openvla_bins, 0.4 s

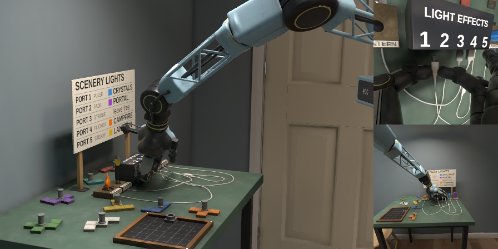R -102 142 1569, -12 78 62, 34 -55 76, 7, tips 0 -18 157, 30 93 177, 0 13 160, -30 93 177. Camera 465, 1 -98 -18

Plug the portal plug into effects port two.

118 127 132 128 128 128 0 128 131 126 128 128 128 128 124 125 128 128 128
